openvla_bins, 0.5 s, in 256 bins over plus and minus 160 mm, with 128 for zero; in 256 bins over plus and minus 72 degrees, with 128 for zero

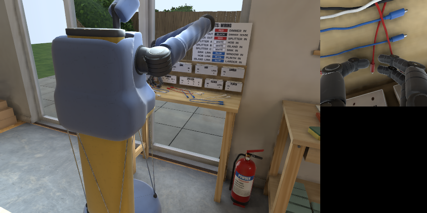R -36 -177 1858, -2 87 50, -71 -36 60, 20, tips 0 -22 159, 15 20 160, -15 20 160. Camera 1377, 1 -93 -37

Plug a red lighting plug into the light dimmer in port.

128 128 128 128 128 128 33 128 128 128 128 128 127 128 128 129
